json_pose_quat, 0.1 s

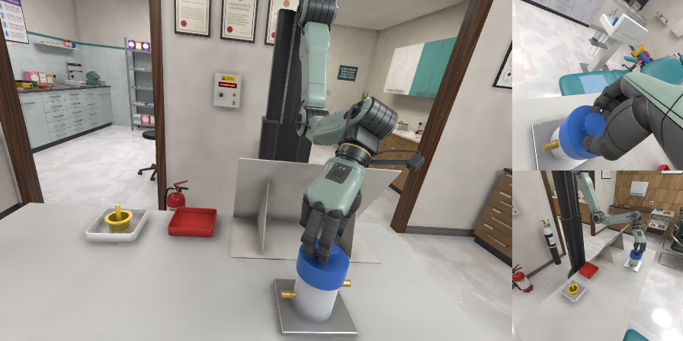R 695 -58 164, -1 0 -100, 69 -72 -1, 39, tips 21 26 149, 31 85 150, 8 84 150, -14 49 72. Base. Camera 1063 -243 445, -93 9 -35, 5 99 10
{"arm": {"position": [0.695, -0.058, 0.164], "rotation": [0.002, -0.928, -0.372, 0.006], "gripper": 0.039, "thumb": [0.021, 0.026, 0.149], "index": [0.031, 0.085, 0.150], "middle": [0.008, 0.084, 0.150], "ring": [-0.014, 0.049, 0.072]}, "base": [0.000, 0.000, 0.000]}

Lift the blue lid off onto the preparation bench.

{"arm": {"rotation": [-0.002, -0.864, -0.503, 0.002], "gripper": 0.024, "thumb": [0.022, 0.060, 0.139], "index": [0.029, 0.068, 0.146], "middle": [0.008, 0.069, 0.144], "ring": [-0.014, 0.049, 0.069]}}
